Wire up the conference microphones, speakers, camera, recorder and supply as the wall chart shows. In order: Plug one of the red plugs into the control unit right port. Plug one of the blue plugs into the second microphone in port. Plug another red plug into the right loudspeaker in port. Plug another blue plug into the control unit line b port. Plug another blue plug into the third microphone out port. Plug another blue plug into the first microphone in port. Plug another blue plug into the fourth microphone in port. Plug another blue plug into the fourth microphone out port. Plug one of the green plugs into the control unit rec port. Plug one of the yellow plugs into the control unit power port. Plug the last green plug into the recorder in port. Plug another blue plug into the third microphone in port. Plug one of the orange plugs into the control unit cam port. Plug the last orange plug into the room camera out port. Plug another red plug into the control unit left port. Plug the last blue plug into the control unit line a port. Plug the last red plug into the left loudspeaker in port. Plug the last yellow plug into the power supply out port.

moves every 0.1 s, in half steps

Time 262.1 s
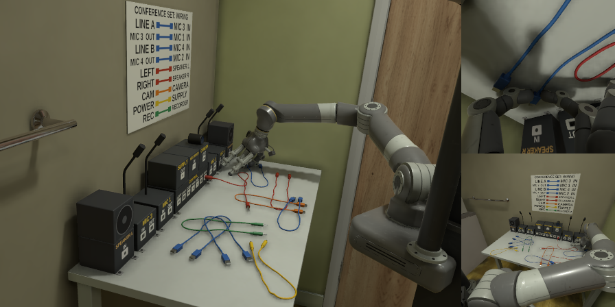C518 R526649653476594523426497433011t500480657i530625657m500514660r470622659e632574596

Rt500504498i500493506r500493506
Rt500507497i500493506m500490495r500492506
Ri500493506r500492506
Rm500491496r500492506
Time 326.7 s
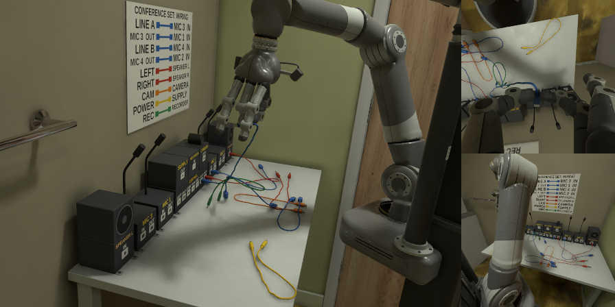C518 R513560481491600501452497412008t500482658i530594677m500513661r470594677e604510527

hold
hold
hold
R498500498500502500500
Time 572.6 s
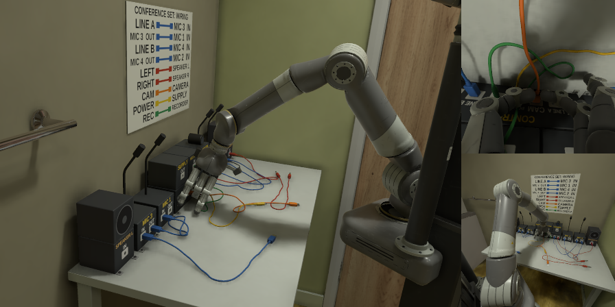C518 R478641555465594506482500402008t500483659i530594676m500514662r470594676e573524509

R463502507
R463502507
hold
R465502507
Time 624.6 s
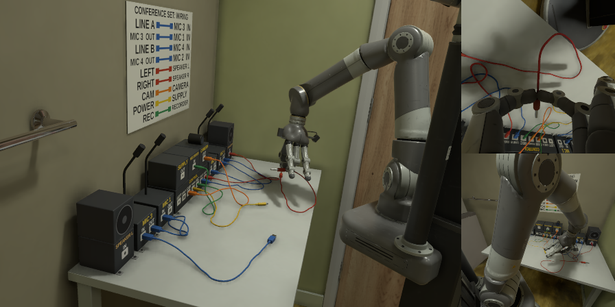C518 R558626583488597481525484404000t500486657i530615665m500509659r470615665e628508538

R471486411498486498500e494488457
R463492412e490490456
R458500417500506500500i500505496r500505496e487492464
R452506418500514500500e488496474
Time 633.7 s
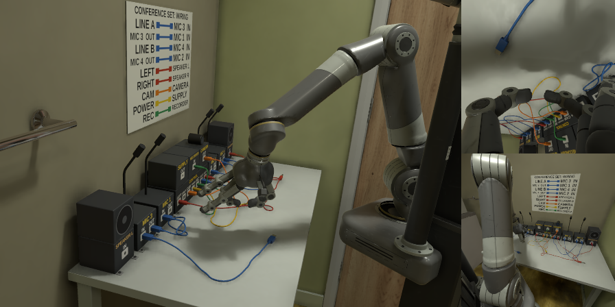C518 R517627507490594533401494487020t500477658i530621660m500521660r470625657e603508509

R567500455501558494500
R561504457499554494500
R550508463499546496500
R538512473499536496500
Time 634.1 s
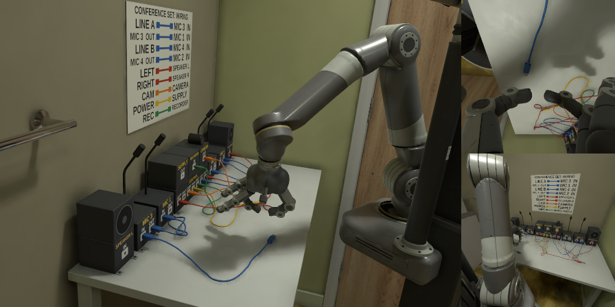C518 R531628498506594534404497528020t500477658i530621660m500521660r470625657e602508507

R527516482499522496500
R516516490498512498500
R507510495
R500506498500502500500
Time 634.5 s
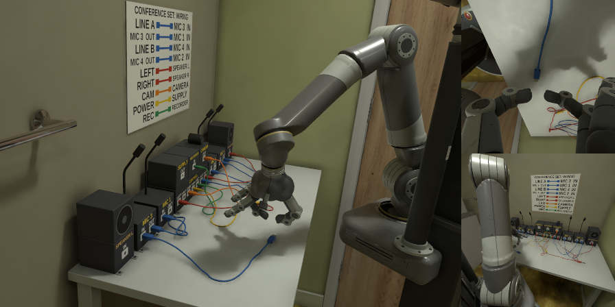C518 R535631495512594532408498539020t500477658i530621660m500521660r470625657e600509506

hold
hold
hold
R500502500
R500508500
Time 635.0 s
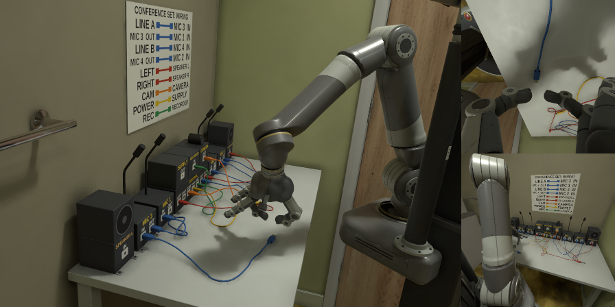C518 R535631495512594533408498539020t500477658i530621660m500521660r470625657e600509506

R500518500500502500500
R498528500498504500500
R498538498498506500500
R498544498
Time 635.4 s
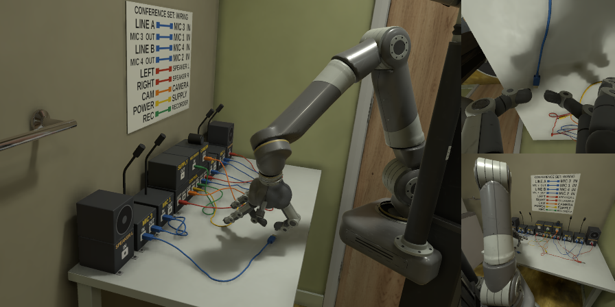C518 R535637495513594531409499542020t500477658i530621660m500521660r470625657e595511506

R500542498500502500500
R500536500500502500500
R500530500
R500526500
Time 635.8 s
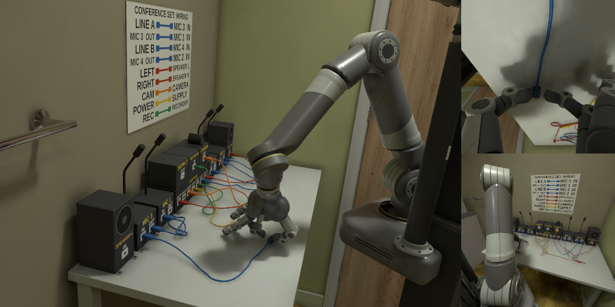C518 R534646495514594532410499543020t500477658i530621660m500521660r470625657e589514506

R500518500
R502512500i500506494
R500510502i500506494
hold
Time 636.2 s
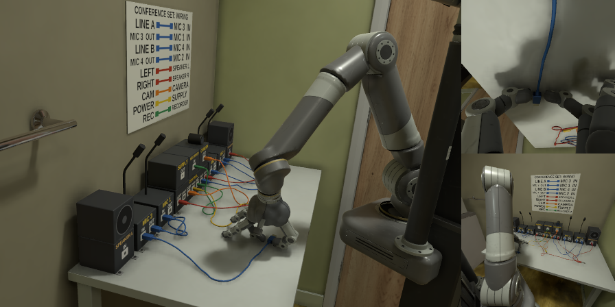C518 R535649494512594532410497543020t500477658i530623658m500521660r470625657e588514505

Ri500505495
Ri500505495
Ri500502497
Ri500502497
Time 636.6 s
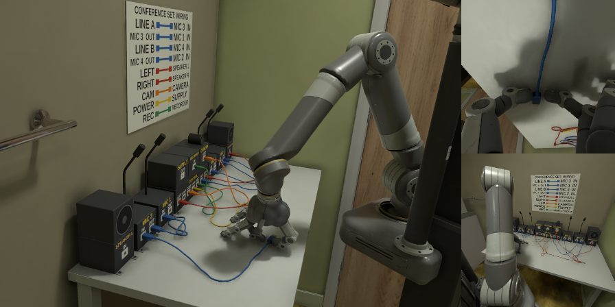C518 R535649494512594532410497543020t500477658i530625657m500521660r470625657e588514505

Rt500504500i500500499m500496500
Rt500505500i500500499
Ri500500499m500495500
Rt500504500m500495500
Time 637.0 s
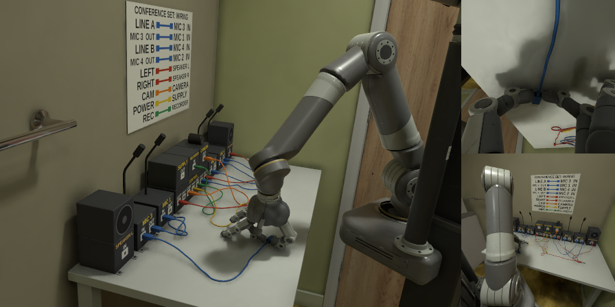C518 R534649495512594532410497543012t500481658i530624658m500516660r470625657e588514505

Rt500503500i500501499m500495500
R502504500t500503500m500495500
Rt500500499m500498499r500499501
Rt500502498i500498502m500494496r500495505
Rt500504497i500493506m500490494r500493506
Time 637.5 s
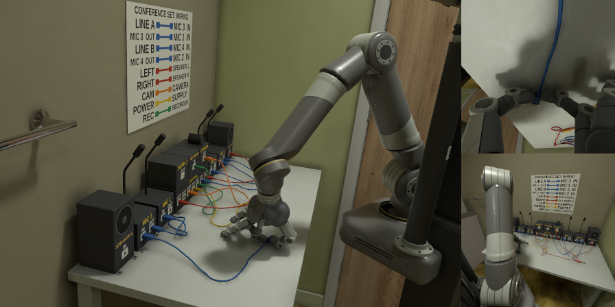C518 R534649494512594532410497543010t500482657i530624657m500515660r470623659e588514505

Rt500505497i500489509m500490494r500493506
Rt500506497i500490508m500489494r500492506
Ri500492507r500492506
Rr500492506
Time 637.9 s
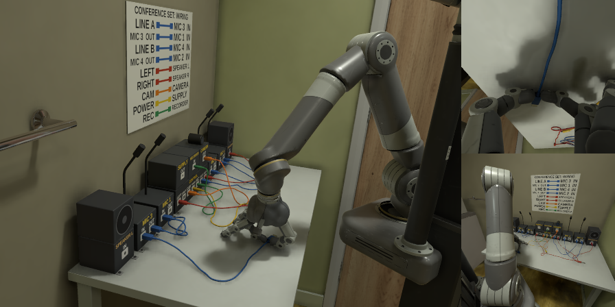C518 R534649495512594532410497543009t500482658i530624658m500514660r470613666e588514505

Rr500492505
Rt500507497i500490508r500492505
Ri500490508r500492505
Rr500492504
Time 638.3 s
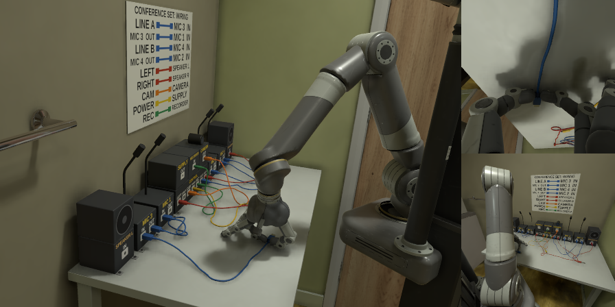C518 R534649494511594532410496543009t500482658i530623658m500514660r470604672e588514505

Ri500492507m500489494r500494503
hold
R502502500i500493506r500495502
R502500500i500491508
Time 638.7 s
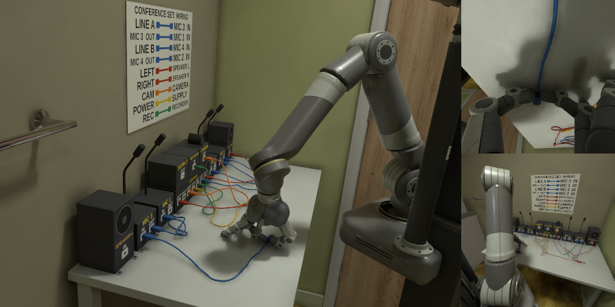C518 R534649494512594532410497543009t500482658i530623659m500514660r470598675e588514505

R502494500
R504488501499498496500i500489508r500498501
R504480501502492500500i500489509
R502474500503482507500i500491507
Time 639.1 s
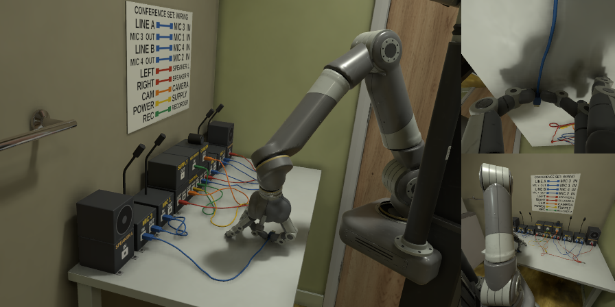C518 R534645495509594533408495539008t500482658i530610669m500514660r470595676e591513505

R500468500504472513500t500505497m500491495
R500466500506468515500t500503498m500494497r500499500
R502474498506476511500m500495497r500501499
R502486498503486507500i500503498r500503499
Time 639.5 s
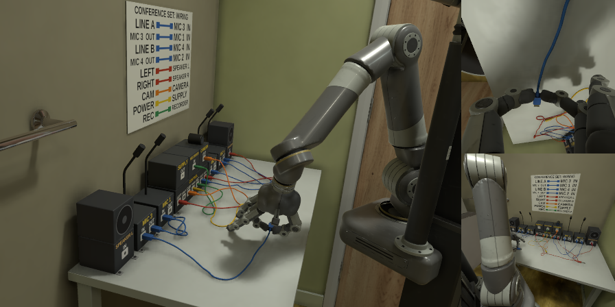C518 R534639494493593537403485520009t500482658i530606671m500514660r470595676e602508504

Rr500504498
R500498502i500504497r500504498
hold
hold
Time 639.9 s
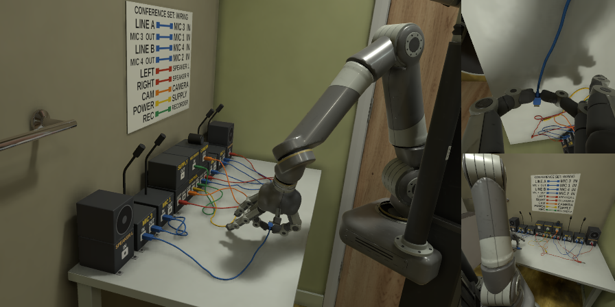C518 R534639495492593537403484518009t500482658i530607671m500514660r470599674e604508504

R498500502500498500500m500494497r500502500
R495498505500494500500t500505497m500491495r500500501
R489496517500488500500t500506497i500503498m500490495r500497501
R482494528500478502500i500502498r500497501
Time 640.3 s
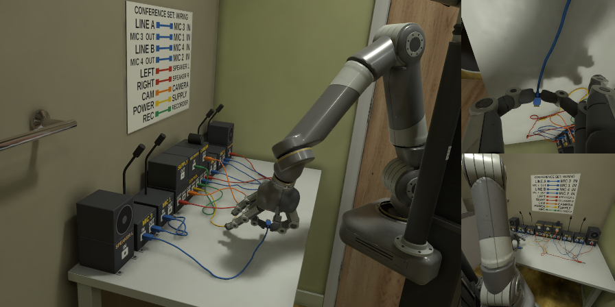C518 R532638497489593536402484511009t500482658i530606671m500514660r470598675e604508505

R471492542500468500500t500507496m500489494r500497501
R461488555500458500500t500508496m500487493r500498501
R454486564500448500500t500510495i500504498m500485492
R449484569502444500500t500511494m500483490r500498501
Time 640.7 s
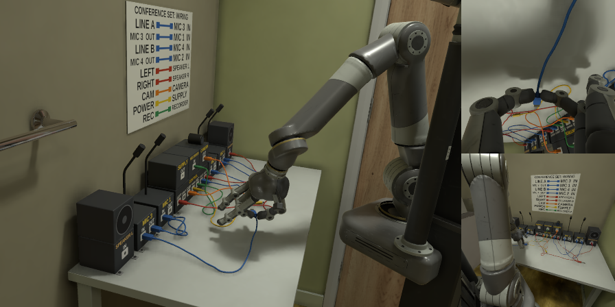C518 R523636510478593530404485476008t500483658i530605672m500514660r470596676e609506508

R447486571502444500500t500512493m500481488
R448488567500444500500t500513492m500479487
R449492559500448502500i500499500
R450496553500452502500
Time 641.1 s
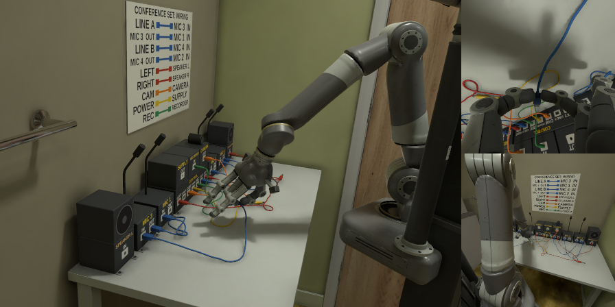C518 R511633524468593519422485440008t500483658i530607671m500514660r470595676e610506513

R448500549502454500500i500497501
R444504548502452500500i500495503
R438508547502450500500i500494503
R432514547502450498500i500494503
